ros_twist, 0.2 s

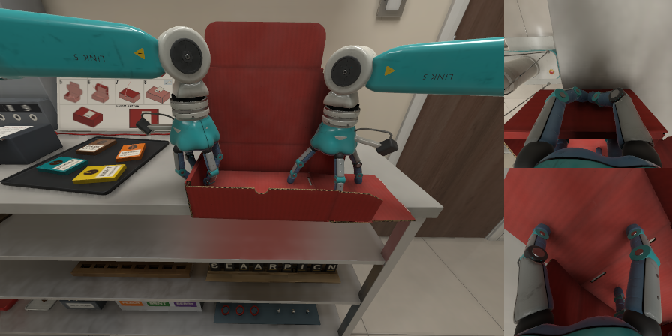R 514 -159 812, 0 0 -100, 0 100 0, 126, tips 0 -73 123, 73 0 123, 0 73 123, -73 0 123. L 491 101 833, 0 0 -100, 73 68 0, 11, tips 0 8 119, 8 0 119, 0 -17 118, -16 0 121. Base. Head 0 32. Camera 165 0 1055, 85 0 -52, 0 -100 0

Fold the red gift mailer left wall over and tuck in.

right_twist: {linear: {x: 0.000, y: 0.000, z: 0.000}, angular: {x: 0.00, y: 0.00, z: 0.00}}
right_gripper: {position: 0.117}
right_thumb: {thumb_x: 0.000, thumb_y: 0.000, thumb_z: 0.000}
right_index: {index_x: 0.000, index_y: 0.000, index_z: 0.000}
right_middle: {middle_x: 0.000, middle_y: 0.000, middle_z: 0.000}
right_ring: {ring_x: 0.000, ring_y: 0.000, ring_z: 0.000}
left_twist: {linear: {x: 0.000, y: 0.000, z: 0.002}, angular: {x: 0.00, y: 0.00, z: 0.00}}
left_gripper: {position: 0.000}
left_thumb: {thumb_x: 0.000, thumb_y: 0.000, thumb_z: 0.000}
left_index: {index_x: 0.000, index_y: 0.000, index_z: 0.000}
left_middle: {middle_x: 0.000, middle_y: 0.000, middle_z: 0.000}
left_ring: {ring_x: 0.000, ring_y: 0.000, ring_z: 0.000}
cmd_vel: {linear: {x: 0.000, y: 0.000}, angular: {z: 0.00}}
head: {pan: 0.00, tilt: 0.00}
